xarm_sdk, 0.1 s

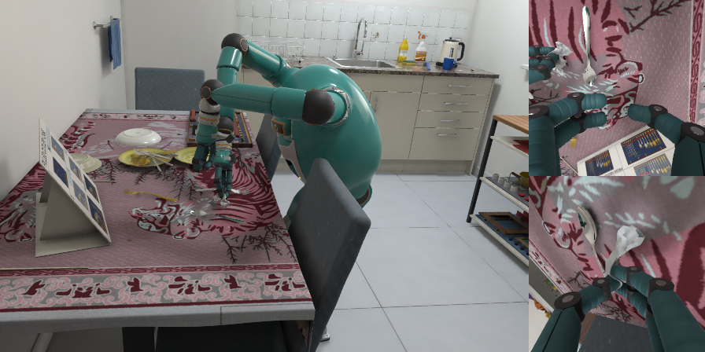R 427 213 55, 13 57 -81, -58 -62 -53, 0, tips 0 -5 145, 12 1 146, -12 2 148. L 516 310 184, 14 2 -99, 51 86 9, 21, tips 0 20 130, 12 -18 130, -12 -18 130. Base. Camera 744 1532 690, -30 -87 -38, -95 31 6
right.set_servo_cartesian([426.9, 212.7, 55.2, -147.0, 14.6, -33.8])
right.set_gripper_position(0)
right.move_thumb(0.0, -4.6, 145.1)
right.move_index(11.5, 1.0, 145.8)
right.move_middle(-11.5, 2.5, 147.8)
left.set_servo_cartesian([515.6, 310.2, 184.3, 175.0, 6.2, 148.8])
left.set_gripper_position(144)
left.move_thumb(0.0, 20.2, 129.7)
left.move_index(11.5, -18.4, 130.3)
left.move_middle(-11.5, -18.3, 130.3)
base.move(0.0, 0.0, 0.0)

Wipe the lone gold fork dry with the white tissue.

right.set_servo_cartesian([425.9, 180.9, 88.5, -146.8, 18.7, -33.8])
right.move_thumb(0.0, 10.4, 137.1)
right.move_index(11.5, -9.5, 140.7)
right.move_middle(-11.5, -12.0, 139.7)
left.set_servo_cartesian([515.9, 308.9, 184.0, 175.0, 6.2, 148.7])
left.set_gripper_position(145)
left.move_thumb(0.0, 20.7, 129.7)
left.move_index(11.5, -18.5, 130.2)
left.move_middle(-11.5, -18.4, 130.3)
base.move(0.1, -0.1, 0.0)
